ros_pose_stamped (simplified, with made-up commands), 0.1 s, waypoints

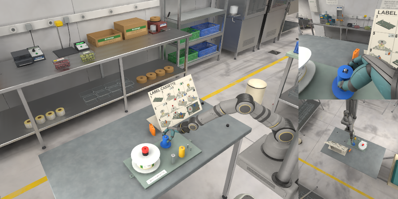R 545 406 69, 5 63 -78, 100 -9 -1, 33, tips 13 15 104, 18 61 105, 3 61 105. Base. Camera -258 1069 1062, 69 -47 -55, -59 -81 -4
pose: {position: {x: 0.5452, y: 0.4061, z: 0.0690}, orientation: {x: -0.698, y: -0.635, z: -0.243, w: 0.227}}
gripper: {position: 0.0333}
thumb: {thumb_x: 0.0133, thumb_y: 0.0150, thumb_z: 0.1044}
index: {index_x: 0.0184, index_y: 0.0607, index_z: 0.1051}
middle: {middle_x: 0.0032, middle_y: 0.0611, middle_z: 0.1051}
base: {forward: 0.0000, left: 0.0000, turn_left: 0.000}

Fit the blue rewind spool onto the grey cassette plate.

pose: {position: {x: 0.5452, y: 0.4061, z: 0.0658}, orientation: {x: -0.699, y: -0.632, z: -0.245, w: 0.228}}
gripper: {position: 0.0190}
thumb: {thumb_x: 0.0144, thumb_y: 0.0364, thumb_z: 0.0994}
index: {index_x: 0.0176, index_y: 0.0467, index_z: 0.1014}
middle: {middle_x: 0.0036, middle_y: 0.0533, middle_z: 0.1030}
base: {forward: 0.0002, left: 0.0005, turn_left: -0.001}
